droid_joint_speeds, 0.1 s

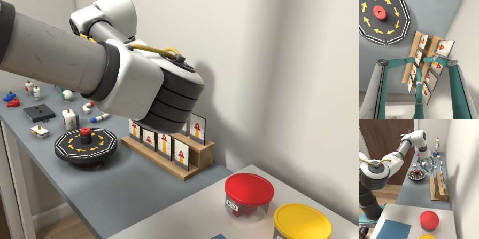R joints 61 20 -78 102 47 -86 89, 611 51 159, 31 11 -94, 93 -23 28, 27, tips 0 -20 199, 17 10 199, -17 10 199. Torso joints 475. Base. Camera 28 -644 583, 65 61 -45, 69 -72 4

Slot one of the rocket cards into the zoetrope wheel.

[0.33, -0.02, -0.10, -0.49, 0.21, 0.02, -0.76, 0.86, 0.000, 0.011, -0.001, 0.000, 0.000, 0.000, 0.011, -0.004, -0.001, -0.005, 0.000, 0.000, 0.00]
